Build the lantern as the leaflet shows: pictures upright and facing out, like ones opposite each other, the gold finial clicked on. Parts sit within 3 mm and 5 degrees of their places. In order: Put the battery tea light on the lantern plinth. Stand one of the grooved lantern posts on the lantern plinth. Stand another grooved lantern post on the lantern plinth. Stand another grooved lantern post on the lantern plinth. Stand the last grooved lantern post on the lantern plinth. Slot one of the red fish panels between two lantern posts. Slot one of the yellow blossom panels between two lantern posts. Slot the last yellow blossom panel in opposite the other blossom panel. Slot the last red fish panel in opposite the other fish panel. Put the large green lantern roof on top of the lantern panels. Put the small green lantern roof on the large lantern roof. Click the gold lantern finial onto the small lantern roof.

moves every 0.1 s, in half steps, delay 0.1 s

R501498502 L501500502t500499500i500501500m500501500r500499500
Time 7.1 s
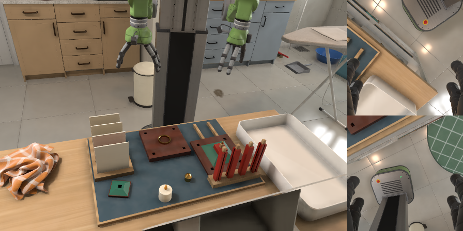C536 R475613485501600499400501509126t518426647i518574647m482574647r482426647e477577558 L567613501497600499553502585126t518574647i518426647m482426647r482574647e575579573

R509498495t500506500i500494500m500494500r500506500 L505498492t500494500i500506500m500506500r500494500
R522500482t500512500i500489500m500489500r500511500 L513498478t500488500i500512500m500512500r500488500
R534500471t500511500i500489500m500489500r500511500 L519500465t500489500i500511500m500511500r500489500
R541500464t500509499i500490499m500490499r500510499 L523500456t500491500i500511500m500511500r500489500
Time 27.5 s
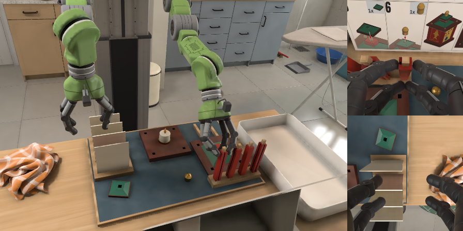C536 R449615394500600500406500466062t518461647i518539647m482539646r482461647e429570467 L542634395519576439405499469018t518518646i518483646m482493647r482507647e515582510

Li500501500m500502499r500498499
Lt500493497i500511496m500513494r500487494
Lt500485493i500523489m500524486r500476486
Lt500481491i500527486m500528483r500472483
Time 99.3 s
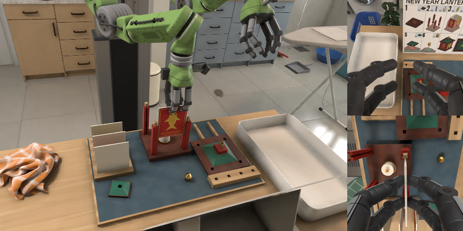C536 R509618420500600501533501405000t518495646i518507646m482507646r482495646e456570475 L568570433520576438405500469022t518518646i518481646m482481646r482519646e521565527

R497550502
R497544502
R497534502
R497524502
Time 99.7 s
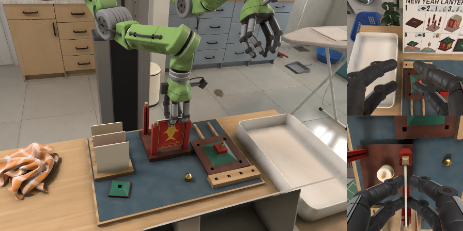C536 R509629420500600500533500405000t518495646i518507646m482507646r482495646e455572475 L568570433520576438405500469022t518518646i518481646m482481646r482519646e521565527

R498516501
hold
R498500504
hold
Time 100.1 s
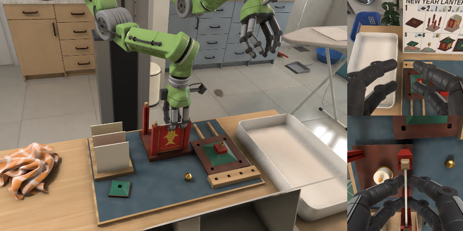C536 R509632420500600500533500405000t518495646i518507646m482507646r482495646e455573476 L568570433520576438405500469022t518518646i518481646m482481646r482519646e521565527

hold
Rt500517491i500474485m500475485r500524485
Rt500506497i500491496m500491496r500509496
Rt500499500i500501500m500501500r500499500
Rt500499500i500501500m500501500
R497502502t500499500i500501500m500501500r500499500
Rt500498500i500502500m500502500r500498500
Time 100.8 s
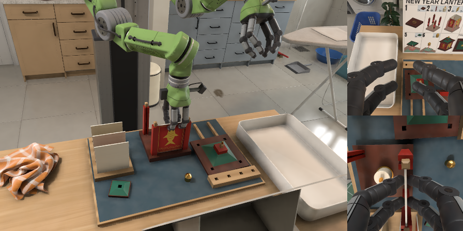C536 R509632420500600500533500405001t518493646i518510646m482509646r482492646e454573476 L568570433520576438405500469022t518518646i518481646m482481646r482519646e521565527

R498500501t500494500i500505500m500505500r500494500
Rt500492500i500507500m500507500r500493500
Rt500494500i500504500m500505500
Rm500502500
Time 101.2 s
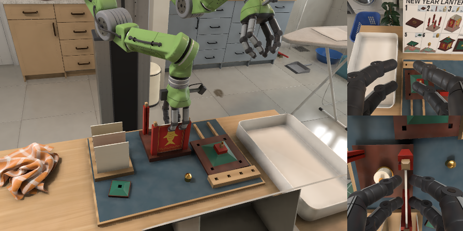C536 R509632420500600500533500405013t518486646i518515646m482515646r482487646e455573476 L568570433520576438405500469022t518518646i518481646m482481646r482519646e521565527

R497494502
R497478502
R497460502
R491452501
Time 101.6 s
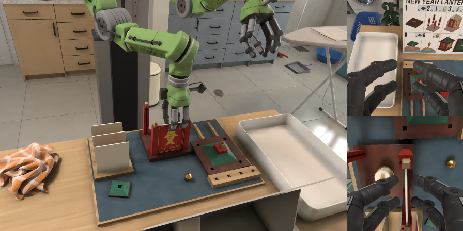C536 R509629421500600500533500405015t518484646i518516646m482516646r482485646e454573476 L568570433520576438405500469022t518518646i518481646m482481646r482519646e521565527

R482452501
R461458500
R437464500
R417476501
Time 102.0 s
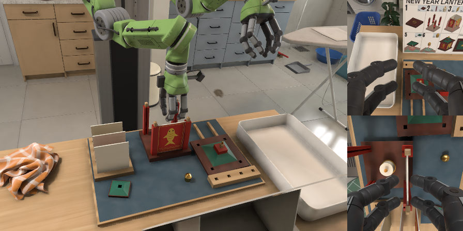C536 R503620420501600500533500405015t518484646i518516646m482516646r482485646e450574477 L568570433520576438405500469022t518518646i518481646m482481646r482519646e521565527

R401486501
R394496502
R396504501
R396512501502502503500
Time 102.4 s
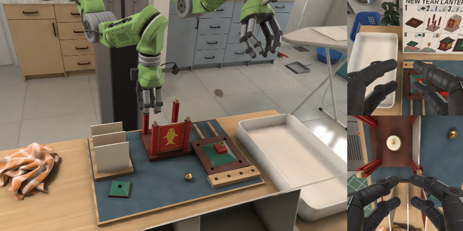C536 R482617420501600500533499405015t518484646i518516646m482516646r482485646e438579481 L568570433520576438405500469022t518518646i518481646m482481646r482519646e521565527

R401518501
R409524500
R424528501
R447528501
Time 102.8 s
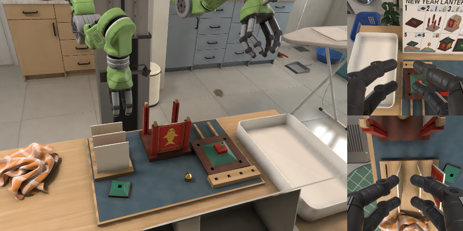C536 R462621420501600500532500405015t518484646i518516646m482516646r482485646e429583486 L568570433520576438405500469022t518518646i518481646m482481646r482519646e521565527

R470522501
R488514503
hold
hold
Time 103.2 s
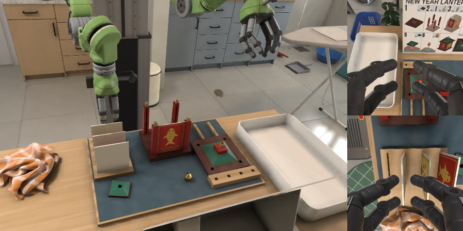C536 R457626420500600501532500405015t518484646i518516646m482516646r482485646e427585487 L568570433520576438405500469022t518518646i518481646m482481646r482519646e521565527

hold
hold
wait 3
R501500502
hold
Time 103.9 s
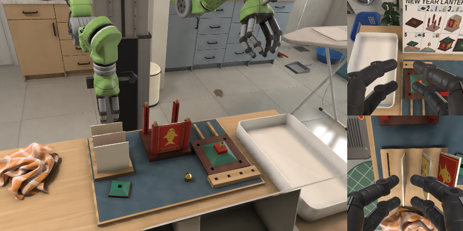C536 R457626420500600500532501405015t518484646i518516646m482516646r482485646e427585487 L568570433520576438405500469022t518518646i518481646m482481646r482519646e521565527

hold
hold
R498514504499500498500
R497530507
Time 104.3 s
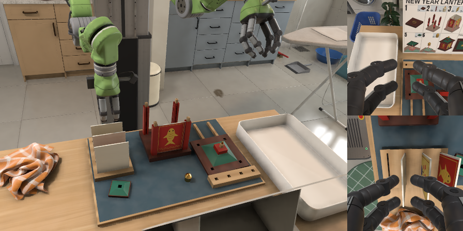C536 R457627420500600500532500405015t518484646i518516646m482516646r482485646e427586488 L568570433520576438405500469022t518518646i518481646m482481646r482519646e521565527

R497536507
R499534505
R498530504497500499500
R498524501
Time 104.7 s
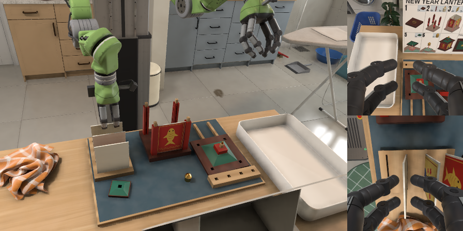C536 R457635421500600500532500405015t518484646i518516646m482516646r482485646e426588490 L568570433520576438405500469022t518518646i518481646m482481646r482519646e521565527

R501512497
R501502495
hold
hold
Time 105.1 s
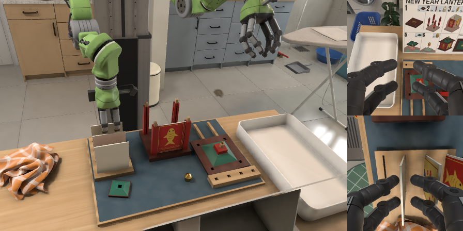C536 R457636420500600500532499405015t518484646i518516646m482516646r482485646e426588490 L568570433520576438405500469022t518518646i518481646m482481646r482519646e521565527

Rt500503500i500498500m500498500r500502500
Rt500505500i500496500m500496500r500504500
Ri500496500r500504500
Rt500505500i500496500m500496500r500505500
Rt500505500i500496500m500496500r500505500
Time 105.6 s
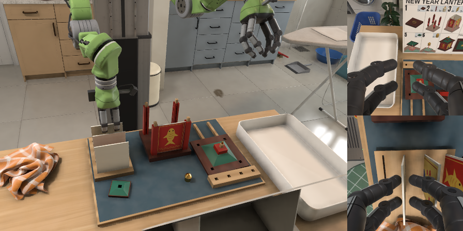C536 R457636420500600499532499405007t518489646i518512646m482512646r482488646e426588490 L568570433520576438405500469022t518518646i518481646m482481646r482519646e521565527

Rt500505500i500496500m500496500r500505500
Rt500504500i500495500m500496500r500505500
Rt500501500i500499500m500499500r500501500
Rt500509495i500486493m500487493r500513493
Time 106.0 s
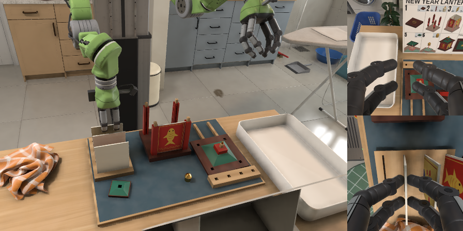C536 R457636420501600499532499405000t518493647i518509647m482509647r482493647e426588490 L568570433520576438405500469022t518518646i518481646m482481646r482519646e521565527

Rt500518490i500474485m500475486r500525485
Rt500524485i500467478m500468479r500532478
Rt500522486r500531479
Rr500530480
Rm500469481
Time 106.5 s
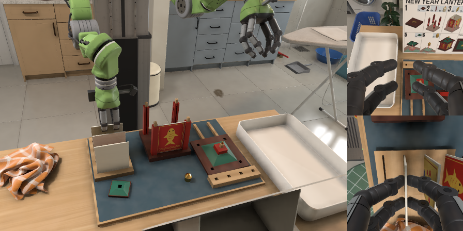C536 R457636420500600499532499405000t518495645i518508646m482507645r482495645e426588490 L568570433520576438405500469022t518518646i518481646m482481646r482519646e521565527

hold
R498496501
R498484501
R499468503
R499458503
R499452503
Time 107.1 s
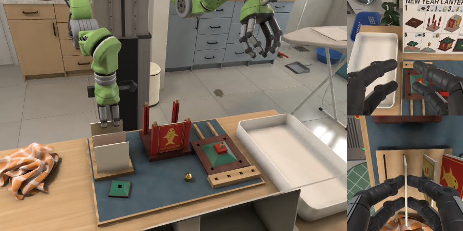C536 R457631420501600499532499405000t518495645i518508646m482507645r482495645e427587489 L568570433520576438405500469022t518518646i518481646m482481646r482519646e521565527

R499434503
R498416501
R498416501
R501428502503496501500
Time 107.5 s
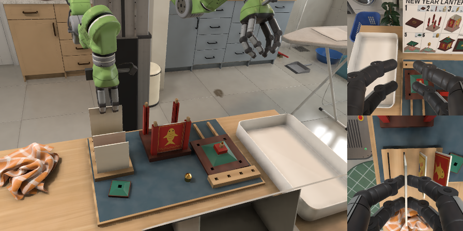C536 R457615420501600499532499405000t518495645i518508646m482507645r482495645e428581486 L568570433520576438405500469022t518518646i518481646m482481646r482519646e521565527

R508444505501482502500
R516458507501468502500
R527466510500452500500
R533466513500440500500
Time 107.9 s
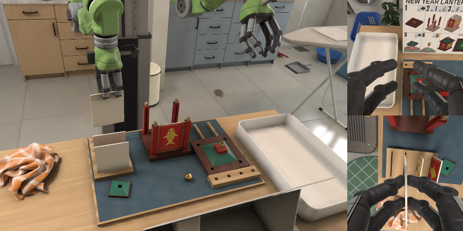C536 R461605421500600499553499415000t518495645i518508646m482507645r482495645e429571486 L568570433520576438405500469022t518518646i518481646m482481646r482519646e521565527

R536470514500436500500
R538474512500434500500
R539476514500434500500
R539478514500434500500
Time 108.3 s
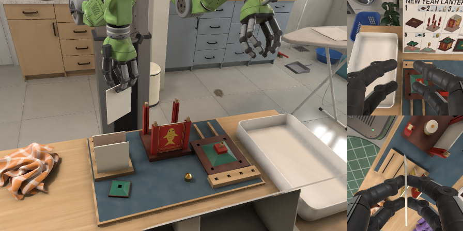C536 R469599424500600500587499450000t518495645i518508646m482507645r482495645e432564486 L568570433520576438405500469022t518518646i518481646m482481646r482519646e521565527

R536480514500434500500
R539480514500432500500
R544480516500432500500
R547482516499436498500
